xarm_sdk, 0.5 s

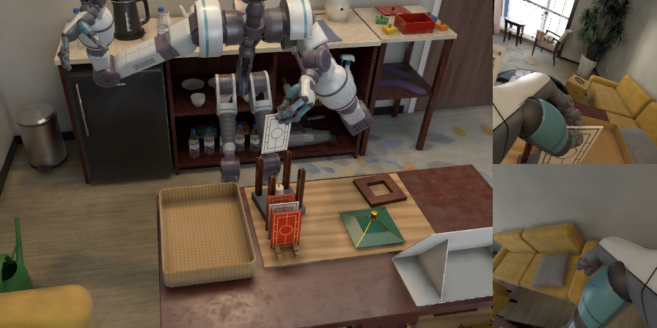R 394 -653 1257, 75 33 -58, 18 -94 -29, 119, tips 21 -14 152, 30 130 154, 6 130 155. L 712 -15 1144, 20 -78 -60, -97 -24 -3, 0, tips 21 -50 153, 33 -68 154, 9 -68 154. Base. Camera 2075 -375 2015, -78 14 -61, 17 99 1
right.set_servo_cartesian([394.0, -652.9, 1257.1, -153.2, -49.8, -10.0])
right.set_gripper_position(850)
right.move_thumb(21.3, -13.6, 151.9)
right.move_index(29.9, 129.6, 153.6)
right.move_middle(5.7, 130.3, 154.5)
left.set_servo_cartesian([711.7, -15.3, 1144.2, -177.5, -53.4, -78.3])
left.set_gripper_position(0)
left.move_thumb(21.4, -50.3, 152.6)
left.move_index(33.4, -67.8, 154.3)
left.move_middle(9.3, -67.9, 154.0)
base.move(0.0, 0.0, 0.0)

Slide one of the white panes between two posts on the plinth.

right.set_servo_cartesian([394.0, -653.2, 1256.9, -153.2, -49.8, -10.0])
right.move_thumb(21.2, -13.5, 151.9)
left.set_servo_cartesian([712.4, -15.9, 1133.3, -177.1, -53.8, -78.2])
left.move_thumb(24.5, -74.0, 142.7)
left.move_index(30.7, -57.2, 149.6)
left.move_middle(7.6, -56.5, 148.4)
